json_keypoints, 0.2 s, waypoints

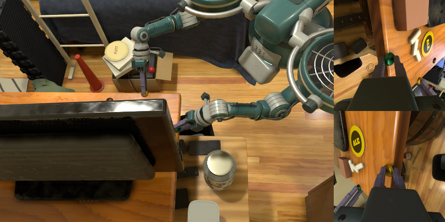R 493 -286 991, 47 46 -75, -54 -53 -66, 16. L 501 -65 989, 46 -46 -76, 54 -54 65, 20. Camera 724 342 2114, -19 -39 -90, -75 65 -12
{"right": {"points": [436.8, -341.9, 1081.7, 502.2, -276.7, 1003.1, 483.2, -295.5, 979.6]}, "left": {"points": [445.5, -9.5, 1079.9, 511.5, -75.2, 1001.6, 490.0, -53.8, 975.7]}}

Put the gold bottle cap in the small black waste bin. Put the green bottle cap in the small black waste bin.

{"right": {"points": [438.8, -339.1, 1079.7, 501.5, -275.5, 998.4, 486.8, -290.2, 980.3]}, "left": {"points": [445.6, -9.6, 1079.8, 509.8, -73.3, 999.5, 493.8, -57.3, 979.7]}}
